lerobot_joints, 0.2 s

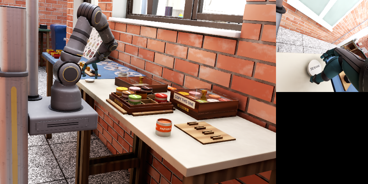R joints -1 16 42 112 31 60 -107, 263 301 836, 0 0 -100, -67 74 0, 63, tips 13 2 105, 18 77 106, 4 77 105. Torso joints 400. Base. Camera -254 -1232 1175, 46 85 -25, 89 -45 9
{"j1.pos": -1.2, "j2.pos": 15.8, "j3.pos": 41.8, "j4.pos": 111.8, "j5.pos": 31.0, "j6.pos": 60.4, "j7.pos": -107.0, "grip.pos": 78, "thumb_x.pos": 12.9, "thumb_y.pos": 1.6, "thumb_z.pos": 104.7, "index_x.pos": 18.2, "index_y.pos": 77.0, "index_z.pos": 105.7, "middle_x.pos": 3.5, "middle_y.pos": 76.6, "middle_z.pos": 105.5, "t1.pos": 399.6, "forward.pos": 0.0, "left.pos": 0.0, "turn_left.pos": 0.0}

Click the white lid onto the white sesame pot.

{"j1.pos": -1.9, "j2.pos": 18.5, "j3.pos": 41.4, "j4.pos": 113.4, "j5.pos": 30.3, "j6.pos": 56.7, "j7.pos": -108.3, "grip.pos": 78, "thumb_x.pos": 13.0, "thumb_y.pos": 1.7, "thumb_z.pos": 104.7, "index_x.pos": 18.2, "index_y.pos": 77.1, "index_z.pos": 105.6, "middle_x.pos": 3.6, "middle_y.pos": 77.2, "middle_z.pos": 105.4, "t1.pos": 399.6, "forward.pos": 0.0, "left.pos": 0.2, "turn_left.pos": 0.0}
